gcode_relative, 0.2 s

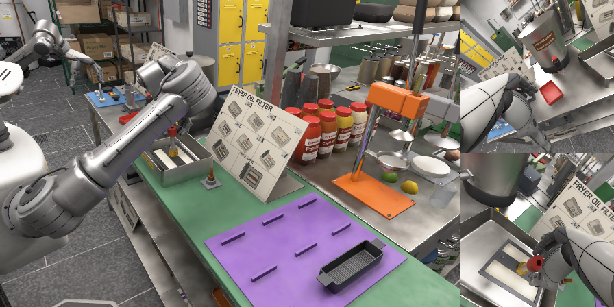R 576 43 146, -17 2 -98, 97 -14 -17, 40, tips 14 23 134, 25 79 135, 7 79 135, -12 79 132. L 464 490 233, 0 0 -100, -100 0 0, 104, tips 9 10 133, 25 -112 135, 7 -113 135, -11 -113 131. Base. Camera -10 -840 676, 61 60 -51, 72 -69 4

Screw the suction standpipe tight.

T1 G91 G1 X0.0 Y-0.2 Z-0.3 A-0.3 B0.0 C22.9 S40.1
